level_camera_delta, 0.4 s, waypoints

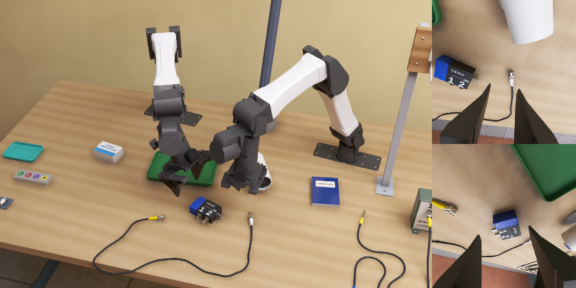R -107 966 1016, 35 91 -23, 64 -4 77, 75. L 59 953 981, -6 99 -14, 94 1 -34, 41. Camera 1042, -2 63 78, 100 3 0

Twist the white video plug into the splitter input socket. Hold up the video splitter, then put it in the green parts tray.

R510521499499496500500 L513524498496471497500
